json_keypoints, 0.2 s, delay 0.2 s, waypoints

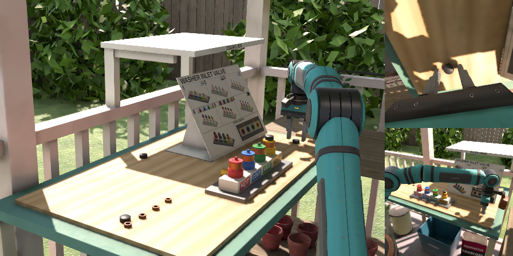R 816 -531 35, -1 1 -100, 87 50 0, 42. Base. Camera -384 609 517, 83 -49 -27, -51 -86 2
{"arm": {"points": [816.9, -531.3, 154.9, 789.5, -545.8, 34.9, 842.9, -515.3, 34.8]}, "base": [0.0, 0.0, 0.000]}

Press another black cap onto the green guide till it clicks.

{"arm": {"points": [815.9, -529.7, 147.0, 789.0, -545.0, 27.1, 842.5, -514.5, 27.0]}, "base": [-0.1, 0.5, 0.000]}
